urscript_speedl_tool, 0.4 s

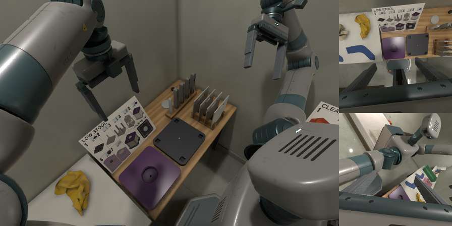R 299 358 453, -22 55 -81, -89 -45 -7, 128. L -172 368 339, 0 100 0, 58 0 82, 128. Base. Camera 1018, -4 79 62, 100 5 0

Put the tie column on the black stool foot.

speedl(in_tool([-0.313, 0.062, 0.013, -0.13, -0.55, 0.70]), a=5) # right
rq_move(0) # right
speedl(in_tool([0.000, 0.000, 0.000, 0.00, 0.00, 0.00]), a=5) # left
rq_move(0) # left
set_base([0.000, 0.000, 0.000])
